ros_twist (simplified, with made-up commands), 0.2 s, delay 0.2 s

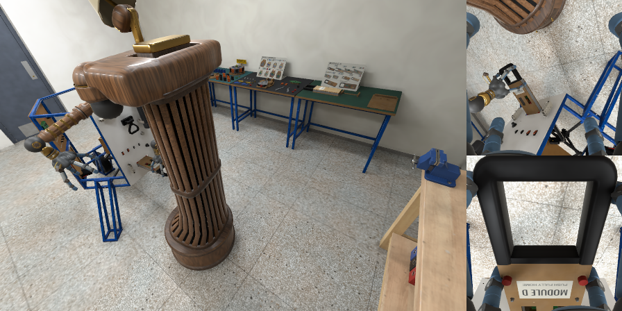R 502 -205 553, 4 0 -100, 71 70 3, 182, tips 0 -105 179, 99 8 181, 8 97 181, -95 -7 182. L 465 353 985, -24 -34 -91, -22 93 -29, 195, tips 0 110 179, 110 0 179, 0 -110 179, -110 0 179. Base. Camera -821 714 1759, 40 -68 -61, -89 -46 -7

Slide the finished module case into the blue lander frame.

right_twist: {linear: {x: 0.002, y: -0.002, z: 0.003}, angular: {x: 0.00, y: 0.00, z: 0.00}}
right_gripper: {position: 0.167}
right_thumb: {thumb_x: 0.000, thumb_y: 0.000, thumb_z: 0.000}
right_index: {index_x: 0.000, index_y: 0.000, index_z: 0.000}
right_middle: {middle_x: 0.000, middle_y: 0.000, middle_z: 0.000}
right_ring: {ring_x: 0.000, ring_y: 0.000, ring_z: 0.000}
left_twist: {linear: {x: 0.000, y: 0.000, z: 0.000}, angular: {x: 0.00, y: 0.00, z: 0.00}}
left_gripper: {position: 0.195}
left_thumb: {thumb_x: 0.000, thumb_y: 0.000, thumb_z: 0.000}
left_index: {index_x: 0.000, index_y: 0.000, index_z: 0.000}
left_middle: {middle_x: 0.000, middle_y: 0.000, middle_z: 0.000}
left_ring: {ring_x: 0.000, ring_y: 0.000, ring_z: 0.000}
cmd_vel: {linear: {x: 0.000, y: 0.000}, angular: {z: 0.00}}
